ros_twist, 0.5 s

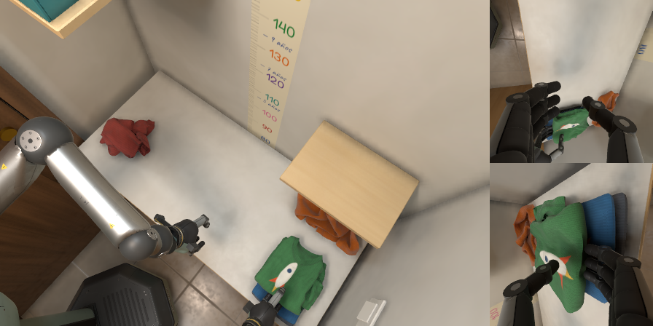R 750 -143 74, 67 26 -70, -59 -38 -71, 40, tips 0 -28 144, 23 29 146, 0 29 146, -23 27 146. L 596 120 213, 38 9 -92, 80 46 37, 34, tips 0 27 145, 23 -25 146, 0 -25 146, -23 -26 146. Base. Camera 661 -57 1176, 14 32 -94, 93 -38 1

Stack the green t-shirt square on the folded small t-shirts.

right_twist: {linear: {x: -0.007, y: -0.004, z: -0.010}, angular: {x: 0.00, y: 0.00, z: 0.00}}
right_gripper: {position: 0.020}
right_thumb: {thumb_x: 0.000, thumb_y: 0.015, thumb_z: -0.002}
right_index: {index_x: 0.000, index_y: -0.014, index_z: -0.001}
right_middle: {middle_x: 0.000, middle_y: -0.014, middle_z: 0.000}
right_ring: {ring_x: 0.000, ring_y: -0.014, ring_z: -0.001}
left_twist: {linear: {x: 0.000, y: 0.000, z: 0.000}, angular: {x: 0.00, y: 0.00, z: 0.00}}
left_gripper: {position: 0.035}
left_thumb: {thumb_x: 0.000, thumb_y: 0.000, thumb_z: 0.000}
left_index: {index_x: 0.000, index_y: 0.000, index_z: 0.000}
left_middle: {middle_x: 0.000, middle_y: 0.000, middle_z: 0.000}
left_ring: {ring_x: 0.000, ring_y: 0.000, ring_z: 0.000}
cmd_vel: {linear: {x: 0.000, y: 0.000}, angular: {z: 0.000}}
